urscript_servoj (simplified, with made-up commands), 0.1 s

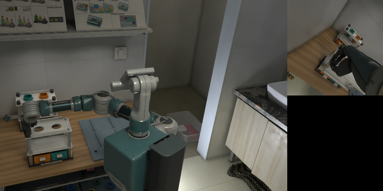R joints 92 -8 -91 61 54 -85 84, 638 180 205, 2 -1 -100, 97 -24 2, 10, tips 14 33 123, 23 60 125, 3 56 124, -10 43 56, -22 41 51. Torso joints 692. Base. Camera -562 638 1092, 61 -64 -47, -70 -71 7
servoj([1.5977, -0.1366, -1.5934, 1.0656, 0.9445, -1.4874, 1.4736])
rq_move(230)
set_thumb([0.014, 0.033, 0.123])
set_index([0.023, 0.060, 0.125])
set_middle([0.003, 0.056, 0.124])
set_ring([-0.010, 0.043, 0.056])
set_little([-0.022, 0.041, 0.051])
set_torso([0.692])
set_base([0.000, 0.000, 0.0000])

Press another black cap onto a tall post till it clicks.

servoj([1.6006, -0.1352, -1.5890, 1.0662, 0.9491, -1.4948, 1.4704])
rq_move(254)
set_thumb([0.020, 0.066, 0.108])
set_index([0.020, 0.040, 0.117])
set_middle([0.005, 0.041, 0.116])
set_little([-0.021, 0.041, 0.051])
set_base([0.000, 0.000, -0.0006])
